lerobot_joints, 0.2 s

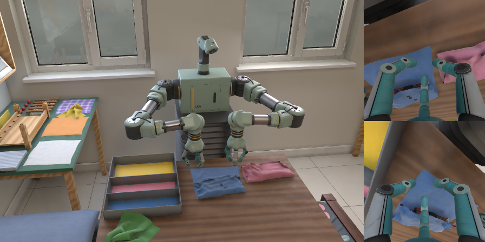R joints 81 30 -87 126 -135 115 143, 374 -96 55, 0 0 -100, -8 100 0, 42, tips 0 -29 146, 25 15 147, -25 15 147. L joints 82 33 -87 127 -135 114 159, 381 112 56, 2 0 -100, -23 97 0, 37, tips 0 27 146, 23 -13 146, -23 -13 146. Torso joints 243. Base. Camera 1643 -267 973, -88 8 -47, 10 100 -2
{"right_j1.pos": 81.3, "right_j2.pos": 30.3, "right_j3.pos": -86.7, "right_j4.pos": 126.2, "right_j5.pos": -134.7, "right_j6.pos": 114.5, "right_j7.pos": 143.2, "right_grip.pos": 29, "right_thumb_x.pos": 0.0, "right_thumb_y.pos": -29.1, "right_thumb_z.pos": 146.5, "right_index_x.pos": 25.0, "right_index_y.pos": 14.7, "right_index_z.pos": 146.5, "right_middle_x.pos": -24.8, "right_middle_y.pos": 14.6, "right_middle_z.pos": 147.0, "left_j1.pos": 82.0, "left_j2.pos": 33.0, "left_j3.pos": -87.3, "left_j4.pos": 127.1, "left_j5.pos": -135.3, "left_j6.pos": 113.8, "left_j7.pos": 159.3, "left_grip.pos": 26, "left_thumb_x.pos": 0.0, "left_thumb_y.pos": 27.0, "left_thumb_z.pos": 146.0, "left_index_x.pos": 22.8, "left_index_y.pos": -13.0, "left_index_z.pos": 145.7, "left_middle_x.pos": -23.0, "left_middle_y.pos": -13.2, "left_middle_z.pos": 145.6, "t1.pos": 242.8, "forward.pos": 0.0, "left.pos": 0.0, "turn_left.pos": 0.0}

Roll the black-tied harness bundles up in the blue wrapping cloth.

{"right_j1.pos": 78.5, "right_j2.pos": 29.4, "right_j3.pos": -85.0, "right_j4.pos": 126.5, "right_j5.pos": -137.8, "right_j6.pos": 117.3, "right_j7.pos": 155.5, "right_grip.pos": 29, "right_thumb_x.pos": 0.0, "right_thumb_y.pos": -28.7, "right_thumb_z.pos": 146.5, "right_index_x.pos": 25.1, "right_index_y.pos": 14.9, "right_index_z.pos": 146.5, "right_middle_x.pos": -24.9, "right_middle_y.pos": 14.7, "right_middle_z.pos": 147.0, "left_j1.pos": 79.7, "left_j2.pos": 32.9, "left_j3.pos": -86.4, "left_j4.pos": 127.9, "left_j5.pos": -137.0, "left_j6.pos": 115.0, "left_j7.pos": 166.0, "left_grip.pos": 29, "left_thumb_x.pos": 0.0, "left_thumb_y.pos": 28.7, "left_thumb_z.pos": 147.0, "left_index_x.pos": 25.1, "left_index_y.pos": -14.1, "left_index_z.pos": 146.7, "left_middle_x.pos": -25.2, "left_middle_y.pos": -14.3, "left_middle_z.pos": 146.6, "t1.pos": 242.8, "forward.pos": -0.1, "left.pos": 0.1, "turn_left.pos": 0.0}
